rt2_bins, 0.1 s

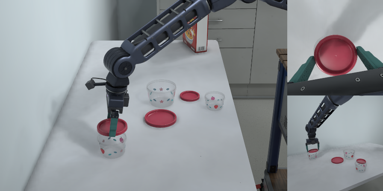R 999 430 103, 17 3 -99, 17 -98 0, 102. Camera 801 1687 866, 6 -89 -46, -100 -5 -3

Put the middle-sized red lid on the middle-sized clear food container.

0 129 129 124 128 128 128 26
